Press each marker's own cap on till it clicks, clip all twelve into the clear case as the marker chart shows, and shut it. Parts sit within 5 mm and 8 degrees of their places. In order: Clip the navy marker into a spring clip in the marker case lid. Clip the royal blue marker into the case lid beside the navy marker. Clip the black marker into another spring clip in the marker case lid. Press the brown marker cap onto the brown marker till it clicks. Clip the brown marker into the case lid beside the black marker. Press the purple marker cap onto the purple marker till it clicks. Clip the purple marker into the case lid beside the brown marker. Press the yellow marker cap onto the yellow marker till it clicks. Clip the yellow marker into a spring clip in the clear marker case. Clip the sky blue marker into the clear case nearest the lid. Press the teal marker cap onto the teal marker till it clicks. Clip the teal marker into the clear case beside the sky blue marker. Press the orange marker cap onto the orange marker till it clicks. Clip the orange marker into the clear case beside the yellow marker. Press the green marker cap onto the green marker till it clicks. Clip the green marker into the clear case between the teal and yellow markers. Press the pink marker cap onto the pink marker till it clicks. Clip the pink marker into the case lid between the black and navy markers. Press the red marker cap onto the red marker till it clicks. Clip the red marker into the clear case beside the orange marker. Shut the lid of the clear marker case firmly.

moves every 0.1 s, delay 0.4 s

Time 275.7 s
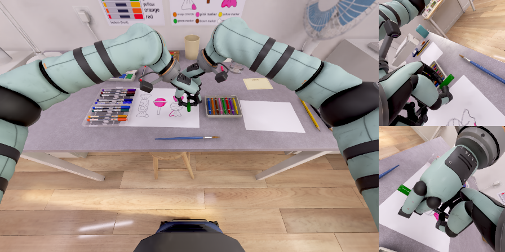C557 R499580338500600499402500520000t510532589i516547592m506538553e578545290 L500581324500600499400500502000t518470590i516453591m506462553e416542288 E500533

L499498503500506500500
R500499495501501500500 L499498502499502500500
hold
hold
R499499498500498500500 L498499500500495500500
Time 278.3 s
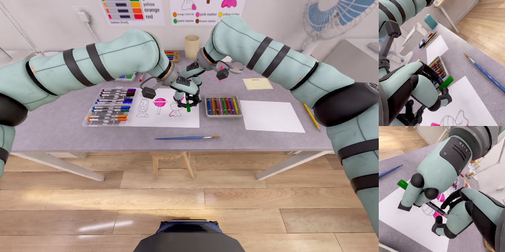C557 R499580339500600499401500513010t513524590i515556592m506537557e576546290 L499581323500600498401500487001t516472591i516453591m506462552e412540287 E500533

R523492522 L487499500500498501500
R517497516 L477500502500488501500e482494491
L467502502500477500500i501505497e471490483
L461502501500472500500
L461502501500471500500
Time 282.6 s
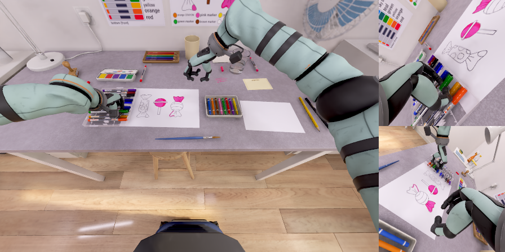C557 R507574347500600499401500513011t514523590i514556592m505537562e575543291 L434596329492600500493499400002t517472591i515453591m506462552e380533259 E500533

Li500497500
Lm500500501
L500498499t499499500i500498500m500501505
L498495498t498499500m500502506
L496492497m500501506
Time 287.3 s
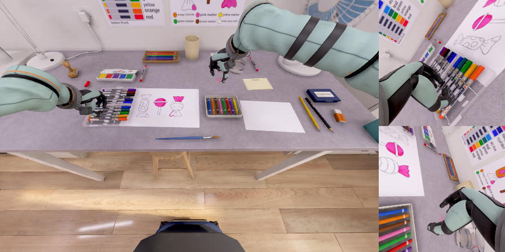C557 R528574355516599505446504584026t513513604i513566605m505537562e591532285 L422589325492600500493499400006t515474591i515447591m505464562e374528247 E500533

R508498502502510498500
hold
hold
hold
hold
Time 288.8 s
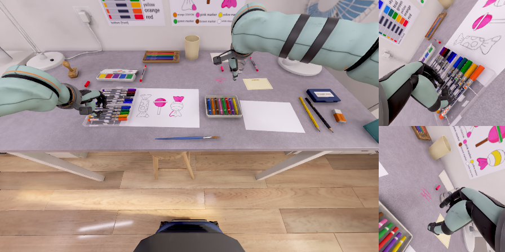C557 R542574359527596501498500600027t513512604i513567605m505537562e587527285 L422589325492600500493499400006t515474591i515447591m505464562e374528247 E500533

B549499500
B550499499
R501497497 B549500499
B544500500
B537500500
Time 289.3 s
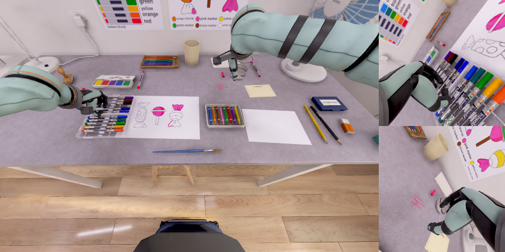C557 R542574360527596501498500600027t513512604i513567605m505537562e587527286 L422589326492600500493499400006t515474591i515447591m505464562e374529248 E500533

B527500500
B515500500
hold
hold
hold
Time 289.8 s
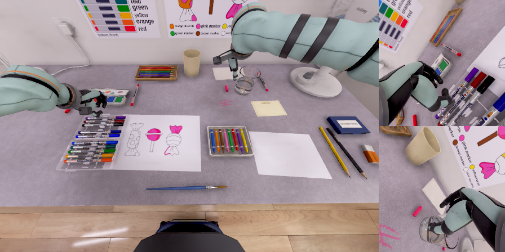C557 R542574359527596501498500600027t513512604i513567605m505537562e587527284 L422589325492600500493499400006t515474591i515447591m505464562e374528246 E500533

hold
hold
hold
hold
hold
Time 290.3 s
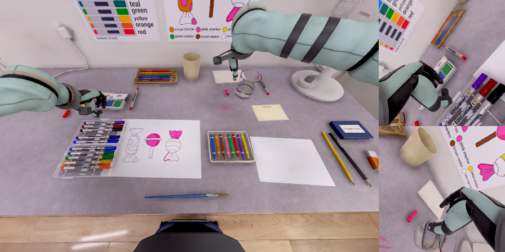C557 R542573359527596501498499600027t513512604i513567605m505537562e587527286 L422588325492600500493500400006t515474591i515447591m505464562e374529248 E500533

hold
hold
R500523499
R499546498500500501500
R500546499
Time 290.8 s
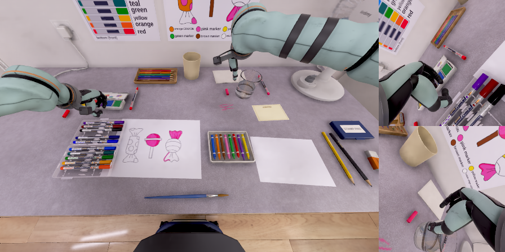C557 R542574359527596501498500600027t513512604i513567605m505537562e587527285 L422589325492600500493499400006t515474591i515447591m505464562e374528247 E500533

R501534499
R501521498500500500500
R500511498
R500504499
R500500499
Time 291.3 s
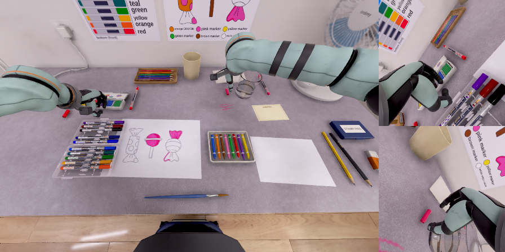C557 R541587359526597501498500600027t513512604i513567605m505537562e587535287 L422589325492600500493499400006t515474591i515447591m505464562e374528247 E500533

hold
hold
Rt500506500i500495500
hold
hold
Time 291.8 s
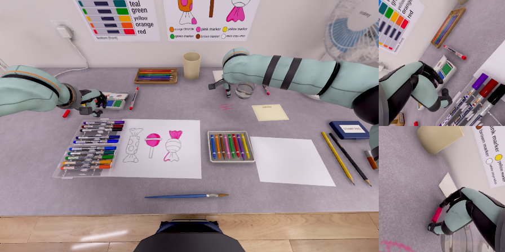C557 R541596359526597500498500600027t512512604i513567605m505537562e587538287 L422589325492600500493499400006t515474591i515447591m505464562e374529248 E500533

Rt501505500i500495500
Rt501505500i500495500
hold
Rt501505500i500495500
Rt501505500i500495500
Rt501501500i500497500
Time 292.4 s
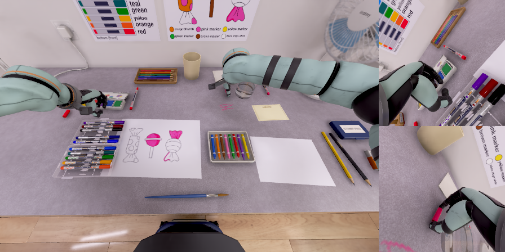C557 R541596359526597500498500600021t512516605i512563605m505537562e587538287 L422589325492600500493499400006t515474591i515447591m505464562e374529248 E500533

Rt501505499i501496499m500500499
R501498499i501496499m500500497
R501495499t501507499i501494499
R501487499m500500497
R501478499m500500498
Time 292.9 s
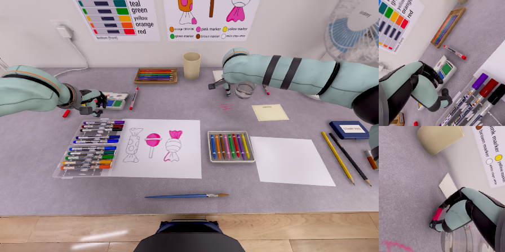C557 R541595359526597500498500600018t511518605i512560606m505537562e587538287 L422589325492600500493499400006t515474591i515447591m505464562e374529248 E500533

R500479494499494501500
R499487486497482502500
R499493481496474504500e524499488
R500495480496471504500e524500487
R499495480496471504500
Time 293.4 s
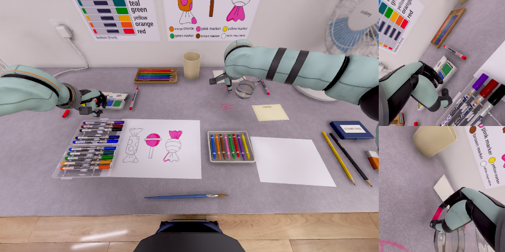C557 R541590359526597501497500600016t512519605i512559605m506537559e587536287 L422589325492600500493499400006t515474591i515447591m505464562e374528247 E500533

R499495481496471504500
R498495481496471505500
R498495481496471505500
R499496480496471504500
R499496480495471504500
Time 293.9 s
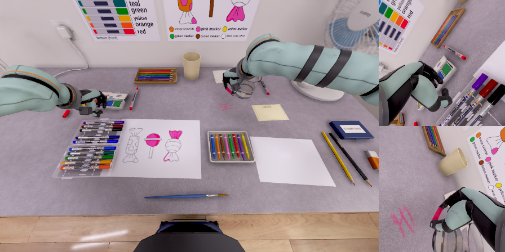C557 R540586349518598505450505586016t512519605i512559605m506537558e599534280 L422589325492600500493499400006t515474591i515447591m505464562e374528247 E500533

R498495481495471504500
R498495481496471504500
R498496481496471504500
R498496481495471504500
R498496485496477503500
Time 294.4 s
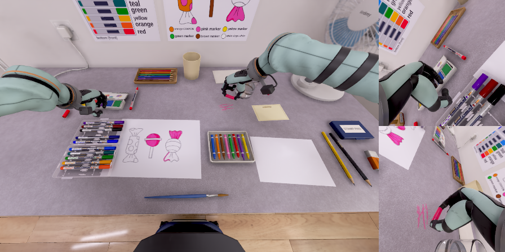C557 R539584339508600505412505546016t512519605i512559605m506537558e607538275 L422589325492600500493499400006t515474591i515447591m505464562e374528247 E500533

R499497492498489502500
hold
R501499499
hold
R500507499
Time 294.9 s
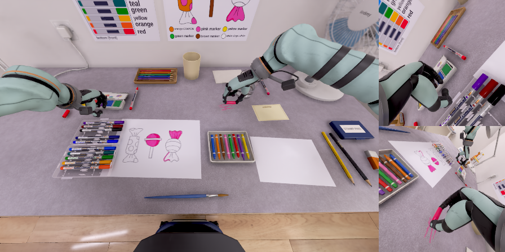C557 R537583331500600500400500500016t512519605i512559605m506537558e606542276 L422589325492600500493499400006t515474591i515447591m505464562e374528247 E500533

R500520499
R501525499
R501521499
R500515499
R500509499
R500503499
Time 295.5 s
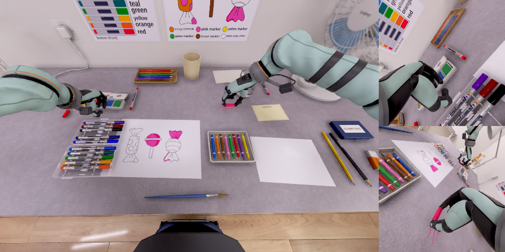C557 R537587331500600500400500500016t512519605i512559605m506537558e606545276 L422589325492600500493499400006t515474591i515447591m505464562e374529248 E500533

R500500499
hold
hold
Rt500503500i500497500 Lt500502500i500498500
Rt500499500i500499500
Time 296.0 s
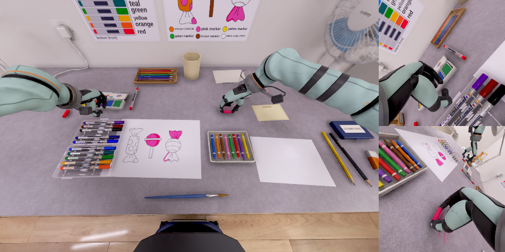C557 R537595331500600500400500500016t512519605i512559605m506537558e606549276 L422589325492600500493499400006t515474591i515447591m505464562e374528247 E500533

Ri500501500 Lt500502500
Rt500498500i500502500
Rt500498500i500503500
Rt500497500i500503500
Rt500491500i500509500m500500502
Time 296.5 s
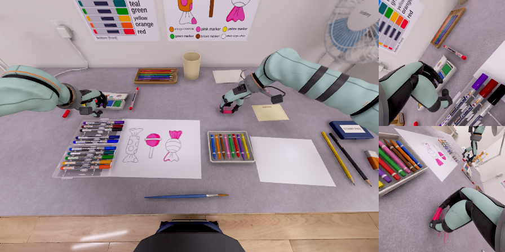C557 R537595331500600500400500500017t512518605i512560606m506537558e606549276 L422589325492600500493499400008t515475591i515445591m505464562e374529248 E500533

Rt501489499i500511499m500500503
Rt502490499i501511499
Rt501497500m500500502
Rt500501500i500499500
Rm500500501
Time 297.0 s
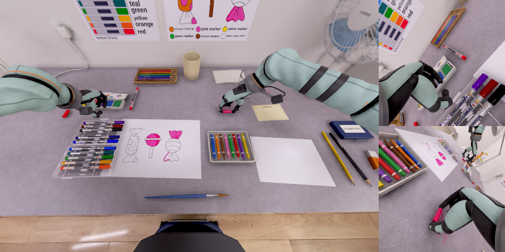C557 R537595331500600500400500500026t512513605i512566606m506537559e606549276 L422589325492600500493499400009t515476591i515445591m505464562e374529248 E500533

R501495499t500502500i500496501e498496502
R501488499
R500483499
R500482498
R498478499 L504494502499505498500
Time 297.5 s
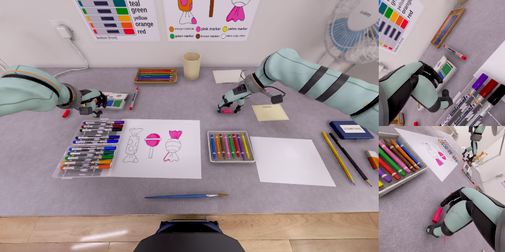C557 R537595331500600500400500500033t513508604i513571605m506537562e606549276 L422589325492600500493499400009t515476591i515445591m505464562e374528247 E500533

R496472501 L510487509497515495500
R494468502 L514483514496522493500
R493467502 L516481515496524492500
R493467502 L516480515496524492500
R493468502 L515481515496524492500
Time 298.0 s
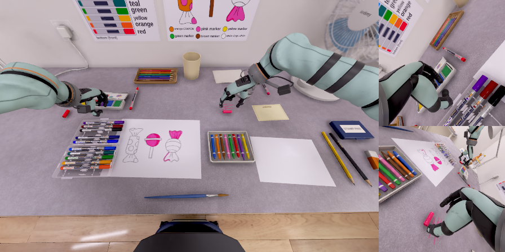C557 R537586331500600500400500500032t513509604i513570606m506537562e606545276 L423587326494600499487498401009t515476591i515445591m505464562e374528248 E500533

R494468502 L516481515496524492500
R494468502 L517481515496524492500
R494467502e487483506 L517481514496523491500
R493467502 L516481514496523491500
R495475501 L513485510497518494500
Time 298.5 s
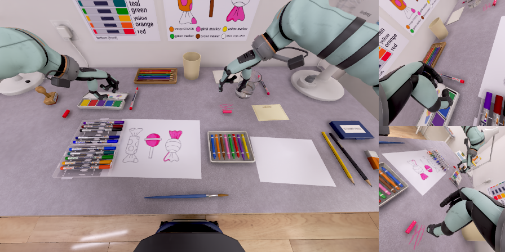C557 R533568332500600500400500500032t513509604i513569606m506537562e602537279 L432578335507599490444495417009t515476591i515445591m505464562e378530255 E500533

R498488499 L507493504499509497500
R500496498
hold
hold
hold
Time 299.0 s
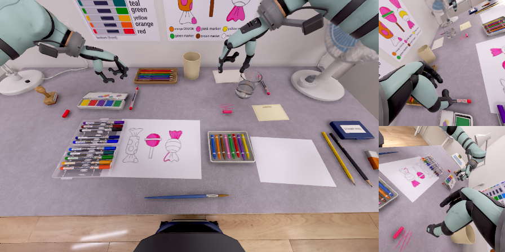C557 R530554334500600500400500500032t513509604i513569606m506537562e596528281 L440570342514597479417500444009t515476591i515445591m505464562e389534271 E500533

hold
R501499500
L500498498
hold
hold
B500499499
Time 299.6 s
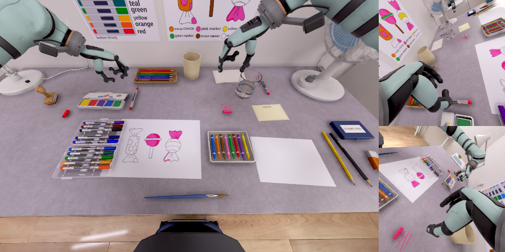C557 R530553334500600500400500500032t513509604i513569606m506537562e596528281 L440569342514597479416501446009t515476591i515445591m505464562e390534271 E500533

B500495493
B500487481
B500478467
B500470454
L504497499500500501500 B500463443
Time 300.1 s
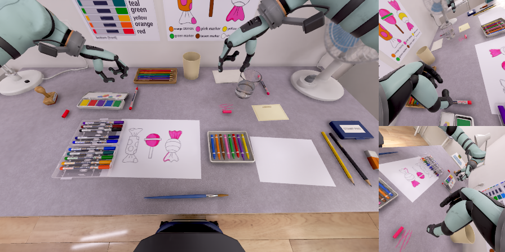C557 R530553334500600500400500500032t513509604i513569606m506537562e596528281 L440569342515597479416501446009t515476591i515445591m505464562e390534271 E500533

B499457436
R500498498 B499454431
B499453428
B499453428
B498455432
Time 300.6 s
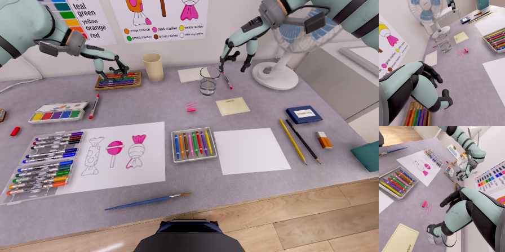C557 R530553334500600500400500500032t513509604i513569606m506537562e597528280 L441569342514597478416500446009t515476591i515445591m505464562e391534271 E500533

B499459438
B499465446
B500472457
B500480470
B500490484
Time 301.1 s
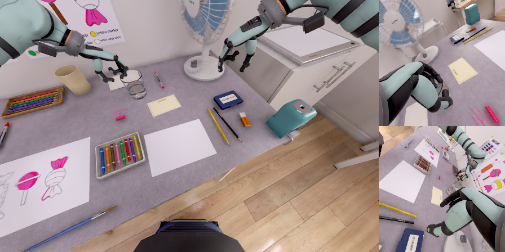C557 R530553334500600500400500500032t513509604i513569606m506537562e596528280 L440569342514597478416500446009t515476591i515445591m505464562e389534271 E500533

B504500495
B514509501
B526517501
B535523500
B538524500
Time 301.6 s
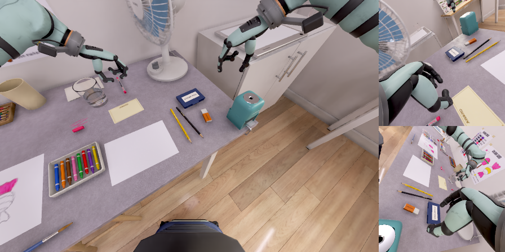C557 R529553334499600500400499500032t513509604i513569606m506537562e594528281 L439569342514597478416500446009t515476591i515445591m505464562e388534271 E500533

B534520501
B523514501
R503494493501500500500
hold
hold
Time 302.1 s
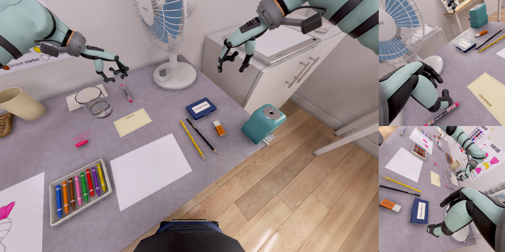C557 R530554334500600499400500500032t513509604i513569606m506537562e597528278 L440570342514596478416500446009t515476591i515445591m505464562e392534269 E500533

hold
hold
hold
hold
hold
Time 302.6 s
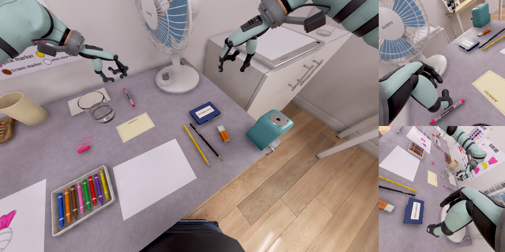C557 R530553334500600500400500500032t513509604i513569606m506537562e596528282 L440569342514597479416500446009t515476591i515445591m505464562e389534272 E500533

hold
L501499499
L500504501
L498522505
L496541509
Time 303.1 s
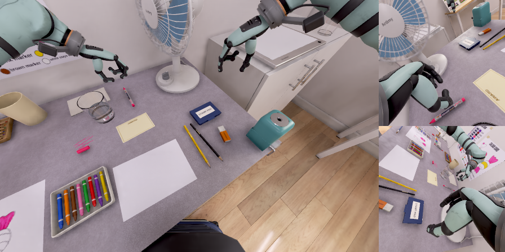C557 R530553334500600500400500500032t513509604i513569606m506537562e596528281 L440569342514597479416500446009t515476591i515445591m505464562e390534271 E500533

L495549510
L496546509
L498537505
L500527501
L500517499e506508504
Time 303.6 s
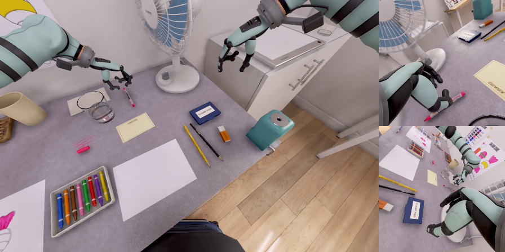C557 R530553334500600500400500500032t513509604i513569606m506537562e596528281 L439579344514597478416500446009t515476591i515445591m505464562e391540273 E500533

L501508499
L501502499
hold
hold
hold
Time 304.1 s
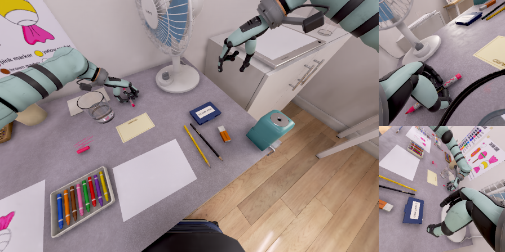C557 R530553334500600500400500500032t513509604i513569606m506537562e596528281 L438599347514597478416500446009t515476590i515445591m505464562e394549275 E500533

Rt500497500i500504500 Lt499501501i499500501
Rt500491501i500510500
Rt500485500i500516499
Rt500484499i500515498
Rt500489498i500510498
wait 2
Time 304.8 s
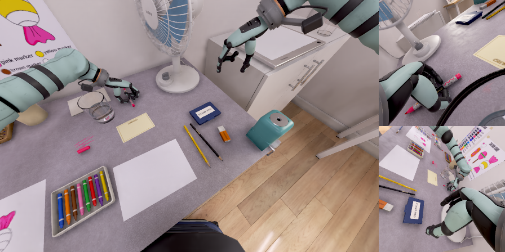C557 R530553334500600500400500500040t513504605i513576606m506537562e596528281 L438599348514597479416500446009t515476590i515445591m505464562e394549276 E500533

Lt499501501
Rt500499500
hold
Rt500508500i500491500 Lt500496501i500504501
Rt500512497i500485493 Li500505500
Rt500512494i500484489 Li501505500
Rt500511489i500488488 Lt500497500i501505500
Rt500511489i500490493 Li501505500
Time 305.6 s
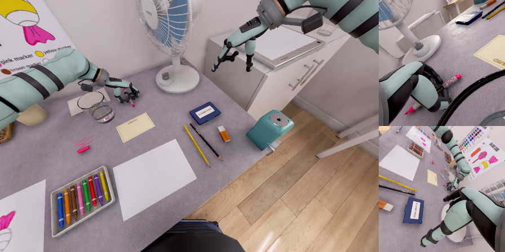C557 R530553334500600500400500500061t513489603i513589604m506537562e596528281 L438599348514597479416500446009t515476590i515446591m505464562e394549276 E500533

Rt501512492i501490497 Li500505500
Rt501511496i501491499 Lt500502500i500501500
Rt501509499 Lt500500499i500502498
Rt501509500i501495500 Lt500497498i501503497m501500498
Rt500499500i500499500 Lt500495498i501504497m501500497
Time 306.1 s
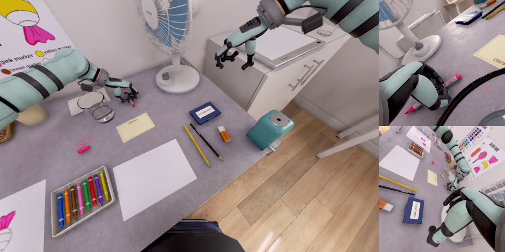C557 R530553334500600500400500500032t513507594i513568592m506537562e596528281 L438599348514597479416500446002t515472590i516452592m505464562e394549276 E500533

Rt499495500i500499500 Lt500496499i500504499
Rt500499500i500498500 Lt500495499i500505499m500500497
Rt500503500 Lm500500497
Li501505498
Rt501505499 Lt500494498m500500497
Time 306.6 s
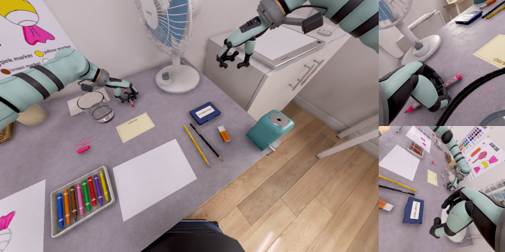C557 R530553334500600500400500500014t514520591i514558592m506537562e596528281 L438600348514597479416500446001t515472589i516454590m505464560e394549276 E500533

Rt500502499i500497499
Rt500500499i500499500 L500498498
Rt500499500 L500495498i501505498m500499498
Rt501501500i500501500 L500489499t501495499
Ri500501500 L501480499t501497499i500503499
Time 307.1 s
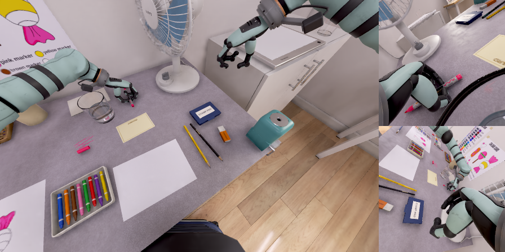C557 R530553334500600500400500500013t514521591i514556592m506537562e596528281 L438599348514597479416500446000t515472589i516454591m506464556e394549276 E500533

R500498499500505500500t500502500 L502475497t501498499i500502499
R500500501500516500500 L504478493502500502500m500500502
R500501503500525500500 L505481491503500503500
R499501504501529500500 L506483490504500502500t500497499
R499501504501529500500 L506483490504500502500t500496499i500503499
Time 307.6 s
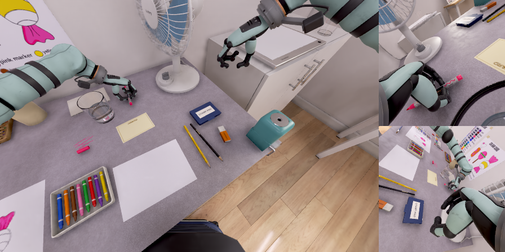C557 R530553334500600500400500500011t514522590i515555591m506537562e596528281 L438597348514597478416500446000t515472590i516454591m506463553e394547275 E500533

R499501504500529500500 L505483490504500502500i501504498
R499501505500529501500 L506483490504500503500t501495498i501505498m500500499
R499501504501529501500 L506483491504500503500t501495498i501505497m500499498
R499501504501529500500 L506483491504500502500t501494497i501506497
R498501504500529500500 L506483490504500502500t501495498i501504498
